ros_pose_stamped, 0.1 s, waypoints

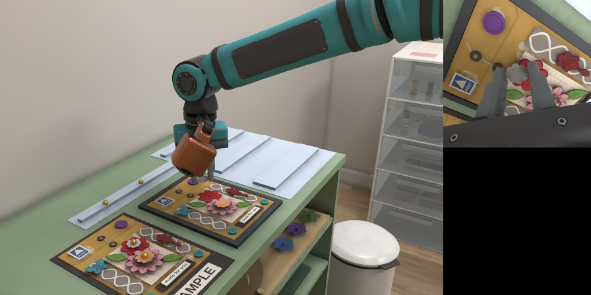R 662 -69 43, 0 0 -100, -83 -56 0, 26. Camera 290 671 494, 36 -83 -42, -92 -39 -2
pose: {position: {x: 0.6622, y: -0.0693, z: 0.0429}, orientation: {x: -0.883, y: 0.469, z: -0.001, w: 0.002}}
gripper: {position: 0.0258}

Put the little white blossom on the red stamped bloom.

pose: {position: {x: 0.6423, y: -0.0572, z: 0.0307}, orientation: {x: -0.883, y: 0.469, z: 0.004, w: 0.001}}
gripper: {position: 0.0202}
